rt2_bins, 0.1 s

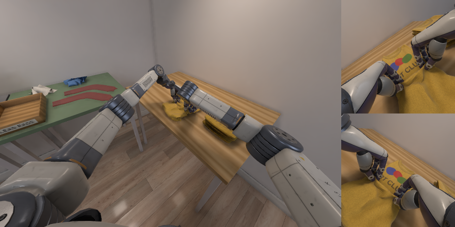R 677 93 35, 12 21 -97, 92 -39 3, 1, tips 15 38 125, 20 54 127, 5 54 125, -13 46 121, -28 49 109. L 740 169 34, -15 -17 -97, -65 76 -3, 0, tips 16 -38 125, 23 -52 126, 5 -53 126, -13 -47 122, -27 -49 109. Base. Head 17 40. Camera 131 25 454, 73 23 -65, 30 -96 0

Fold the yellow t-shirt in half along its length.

0 126 130 133 127 127 128 255 128 128 128 128 128 128 128 128 128 128 128 128 128 128 128 126 130 133 128 127 127 255 128 128 128 128 128 128 128 128 128 128 128 128 128 128 128 128 128 128 128 128
